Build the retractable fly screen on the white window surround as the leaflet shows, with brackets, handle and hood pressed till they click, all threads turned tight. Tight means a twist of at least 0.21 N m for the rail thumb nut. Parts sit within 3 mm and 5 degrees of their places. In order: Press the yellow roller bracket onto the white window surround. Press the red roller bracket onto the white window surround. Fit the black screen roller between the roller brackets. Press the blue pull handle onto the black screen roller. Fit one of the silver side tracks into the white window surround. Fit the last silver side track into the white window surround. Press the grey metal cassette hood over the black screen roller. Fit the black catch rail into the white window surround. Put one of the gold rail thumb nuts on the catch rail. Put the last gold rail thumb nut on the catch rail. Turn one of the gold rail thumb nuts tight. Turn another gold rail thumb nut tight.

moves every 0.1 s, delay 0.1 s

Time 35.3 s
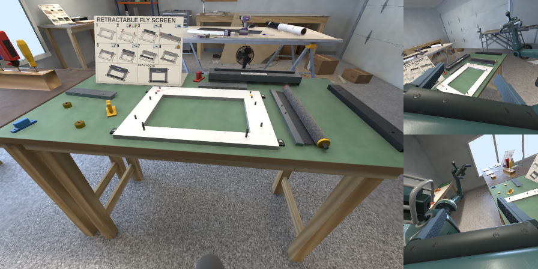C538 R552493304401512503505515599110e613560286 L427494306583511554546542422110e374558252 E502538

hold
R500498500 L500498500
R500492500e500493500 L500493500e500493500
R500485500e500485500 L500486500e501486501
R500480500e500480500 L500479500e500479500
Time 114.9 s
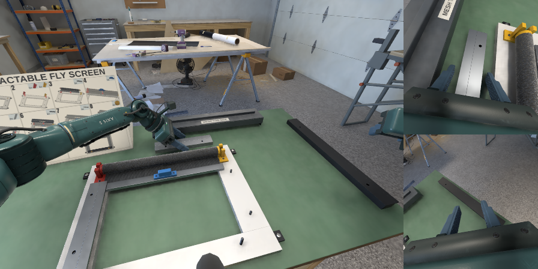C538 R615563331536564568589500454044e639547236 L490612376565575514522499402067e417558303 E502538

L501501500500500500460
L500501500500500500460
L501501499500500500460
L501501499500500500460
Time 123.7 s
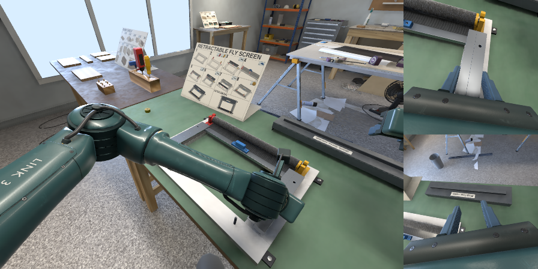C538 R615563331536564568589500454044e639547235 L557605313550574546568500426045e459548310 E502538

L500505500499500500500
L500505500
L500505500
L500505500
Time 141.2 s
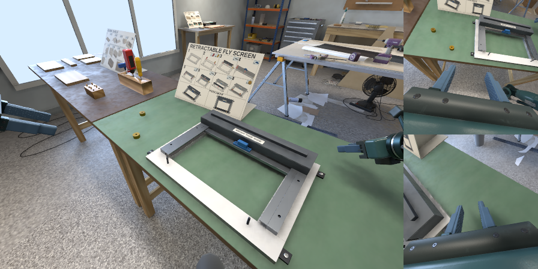C538 R619593353485568572598499521032e635559238 L418559332556565552568500427064e368541234 E502538

B505534472
B505535471
B505536470
B506537469
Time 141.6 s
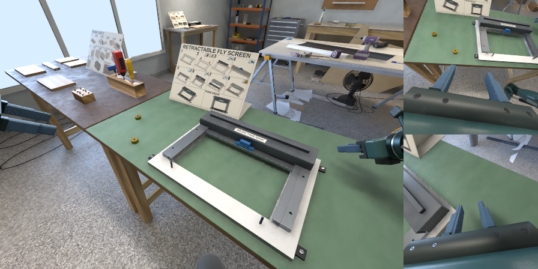C538 R619593353485568572598499521032e635559238 L418559332556565552568500427064e368541234 E502538

B506537469
B506538468
B506538468
B506537469
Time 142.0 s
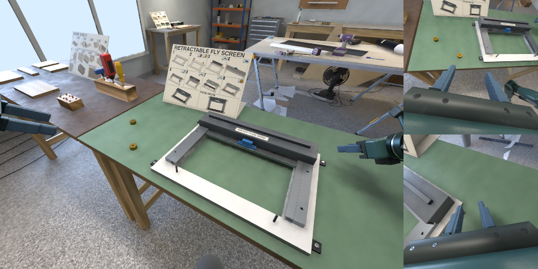C538 R619593353485568572598499521032e637559239 L418559332556565552568500427064e370541232 E502538

B505536470
B505535471
B505534472
B505531474
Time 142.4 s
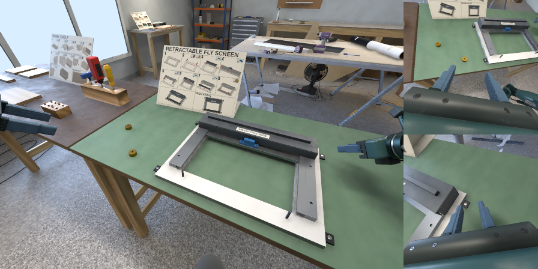C538 R619593353485568572598499521032e637559239 L418559332556565552568500427064e370541232 E502538

B504529475
B504527477
B503525479
B503522482
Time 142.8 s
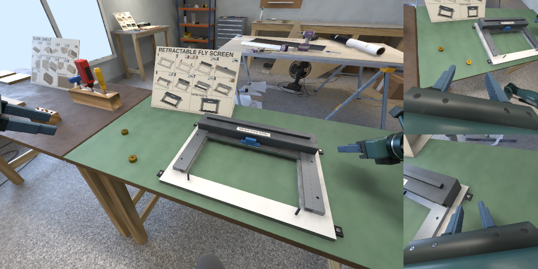C538 R620593353485568572598499521032e636559238 L418559332556565552568500427064e369541233 E502538

B503519484
B502516487
B501513489
B501509492
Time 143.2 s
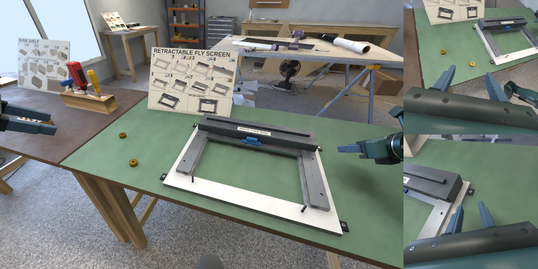C538 R619593353485568571598499521032e637559239 L418559332556565552568500427064e370541232 E502538

B501505495
hold
hold
hold
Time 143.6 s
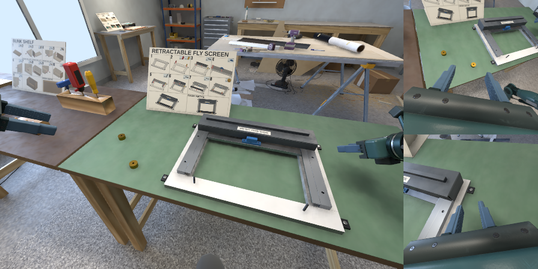C538 R619593353485568571598499521032e637559239 L418559332556565552568500427064e370541232 E502538

R513497496501503500500
R527495492501506500500
R538493488501507501500
R544494486502509501510
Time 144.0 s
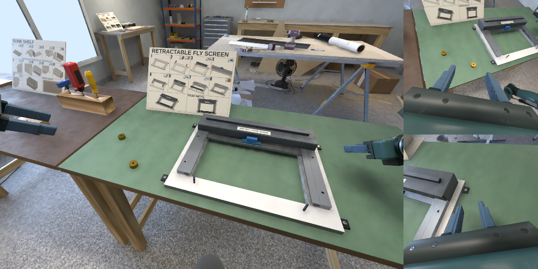C538 R627591351489567573599499516032e639551235 L418559332556565552568500427064e370541232 E502538

R547495486502510500500
R547497485501509500515
R548498485502510500500
R549499485502510500510
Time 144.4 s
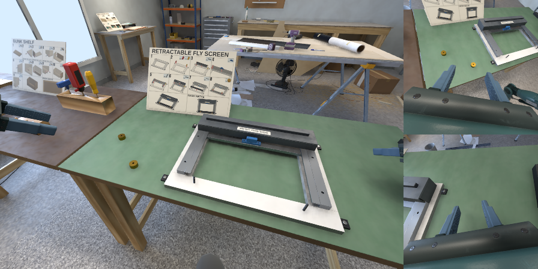C538 R648589344499565576600500502052e639534230 L418559332556564552568500427064e370541232 E502538

R548501485502510500500
R547504485502510500505
R547509485502510499500
R546513485501510499500
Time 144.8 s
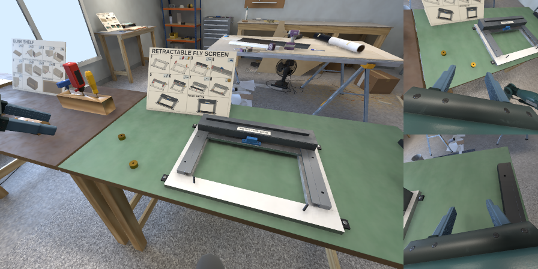C538 R666590339509563577599500488066e639532228 L418559332556564552568500427064e370541232 E502538

R542516486501509500500
R536518488502509500500
R527516491501507499500
R518512493501504499500
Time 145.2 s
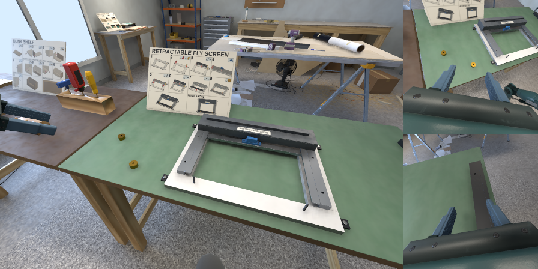C538 R687597332521561577596501473066e639539230 L418559332556565552568500427064e370541232 E502538

R509505496501502500500
R503502499500501500500
hold
hold
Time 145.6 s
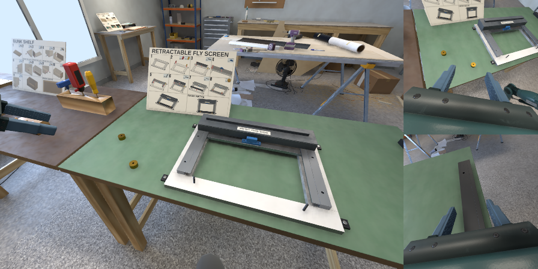C538 R690600331523560577596501471066e640540230 L418559332556565552568500427064e370541232 E502538

R501506508
R502512515
R502516516
R502514513501500500500
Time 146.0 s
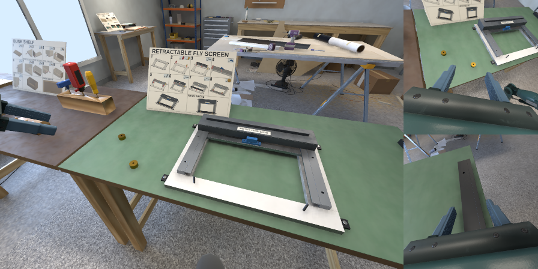C538 R691603335523560576596501471066e639549234 L418559332556565552568500427064e370541232 E502538

R501513509
R502511506
R501507503
R500502501
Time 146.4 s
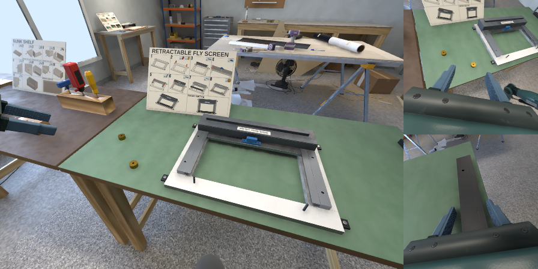C538 R692609339523560577596501471066e638555237 L418559332556565552568500427064e370541232 E502538

hold
R500501500500500500460
R500501500500500500460
R500501500500500500460
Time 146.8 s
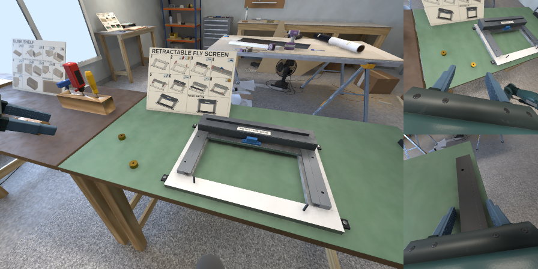C538 R692609339524559577595501470056e638555237 L418559332556564552568500427064e370541232 E502538

R500501500500499500460
R501501501500500500460
R500501501500500500490
R500501500500500500490
